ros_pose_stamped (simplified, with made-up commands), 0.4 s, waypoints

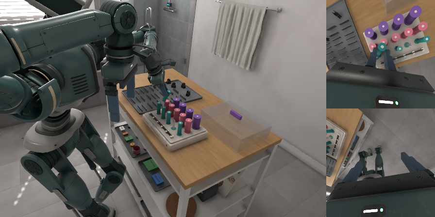R 349 -227 379, 0 0 -100, 0 -100 0, 110. L 391 229 190, 36 25 -90, 12 -97 -22, 20. Base. Camera 518 -667 662, -12 84 -53, 98 18 5
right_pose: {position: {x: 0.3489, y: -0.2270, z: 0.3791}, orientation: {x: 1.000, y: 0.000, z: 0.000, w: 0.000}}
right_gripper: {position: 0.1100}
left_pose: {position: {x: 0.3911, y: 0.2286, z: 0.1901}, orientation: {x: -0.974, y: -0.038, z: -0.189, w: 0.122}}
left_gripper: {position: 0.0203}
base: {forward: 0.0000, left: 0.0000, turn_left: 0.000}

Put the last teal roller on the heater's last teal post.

right_pose: {position: {x: 0.3491, y: -0.2273, z: 0.3792}, orientation: {x: 1.000, y: 0.000, z: 0.000, w: 0.000}}
left_pose: {position: {x: 0.4189, y: 0.1203, z: 0.1826}, orientation: {x: -0.906, y: -0.192, z: -0.367, w: 0.087}}
left_gripper: {position: 0.0003}
base: {forward: 0.0001, left: 0.0000, turn_left: 0.000}
